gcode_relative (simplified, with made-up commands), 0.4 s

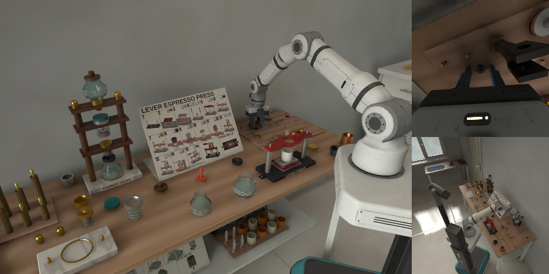R 524 -464 13, 0 0 -100, -81 -59 0, 42. Base. Camera 308 952 717, 29 -83 -47, -95 -32 -2

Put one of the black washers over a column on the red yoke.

G91 G1 X0.4 Y0.1 Z-0.7 A0.0 B0.0 C0.0 S31.5
